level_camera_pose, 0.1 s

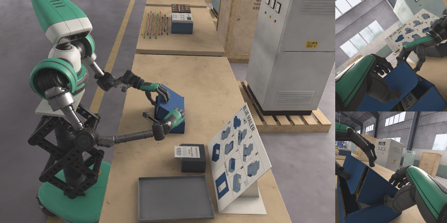R 59 913 1283, 7 66 75, 66 -59 46, 36, tips 16 28 122, 20 80 125, 4 78 124, -12 80 122, -27 81 110. L -6 867 1347, 54 81 -21, -76 58 29, 52, tips 16 -15 124, 21 -81 126, 4 -82 125, -13 -84 122, -27 -86 110. Base. Camera 1012, 2 56 83, 100 -4 0
R515728571507566575566441546036t500500500i500500500m500500500r500500500l500500500 L498717587554581479424558529052t500500500i500500500m500500500r500500500l500500500 B500500500

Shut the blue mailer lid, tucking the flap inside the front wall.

R515729571506566575566441547039t499497501i501500500m500501500 L500718587553582478424558529059t498506499i500499500m500501500r500502500l500501500
